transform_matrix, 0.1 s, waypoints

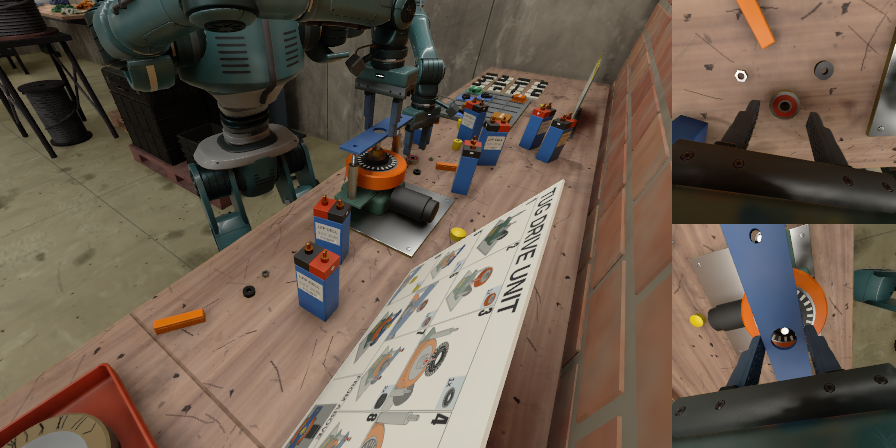R 332 156 1055, 0 0 -100, -96 -29 0, 48. L 248 392 908, 0 0 -100, 0 -100 0, 56. Base. Camera 789 -303 1315, -62 46 -64, 59 80 1
right matrix: 0.292 -0.956 -0.001 0.332 -0.956 -0.292 0.000 0.156 -0.001 0.001 -1.000 1.055; gripper: 0.048
left matrix: 1.000 0.002 0.002 0.248 0.002 -1.000 -0.004 0.392 0.002 0.004 -1.000 0.908; gripper: 0.056
base: 0.000 0.000 0.000

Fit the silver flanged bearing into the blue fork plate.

right matrix: 0.296 -0.955 0.001 0.332 -0.955 -0.296 0.000 0.156 0.000 -0.001 -1.000 1.055; gripper: 0.038
left matrix: 1.000 0.009 0.005 0.248 0.009 -1.000 -0.010 0.392 0.005 0.010 -1.000 0.903
base: -0.001 0.000 0.000
